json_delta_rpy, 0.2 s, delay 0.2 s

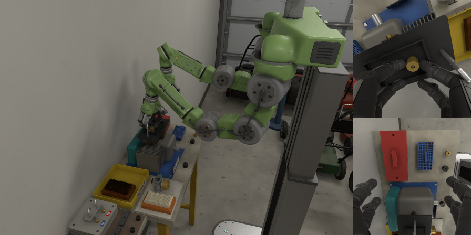R 554 -202 1110, 0 0 -100, -100 -1 0, 115, tips 18 -66 147, 18 65 147, -18 66 147, -18 -66 147. L 566 27 1075, 14 -6 -99, 43 90 1, 22, tips 18 19 147, 18 -19 147, -18 -18 146, -18 18 146. Base. Camera 156 1040 1771, 23 -83 -51, -96 -27 0

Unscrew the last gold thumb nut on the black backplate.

{"right": {"grip": 0.92}, "left": {"position": {"x": -6.6, "y": -4.2, "z": 1.5}, "rotation": {"roll": 0.1, "pitch": 0.1, "yaw": -25.7}}}
